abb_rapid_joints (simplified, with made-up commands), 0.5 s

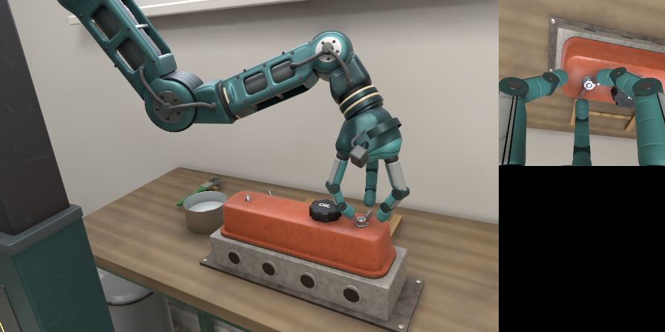R joints 71 23 86 -27 -79 -139, 191 -464 184, -1 1 -100, 40 92 0, 39, tips 0 -28 153, 25 14 153, -24 14 153. Torso joints 828. Base. Camera -377 -603 498, 79 49 -37, 49 -87 -10
MoveAbsJ [70.7,22.9,86.4,-26.6,-79.3,-139.4], v10, fine, tool0;
g_MoveTo 39.4;
Set_thumb [0.0,-27.8,152.7];
Set_index [24.5,14.2,152.9];
Set_middle [-24.1,13.9,152.5];
Set_torso [828.1];
Set_base [0.0,0.0,0.0];

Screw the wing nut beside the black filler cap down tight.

MoveAbsJ [72.5,20.6,89.3,-11.8,-71.9,-162.5], v150, fine, tool0;
g_MoveTo 12.6;
Set_thumb [0.0,-17.0,149.7];
Set_index [12.8,7.3,148.9];
Set_middle [-13.7,7.8,149.1];
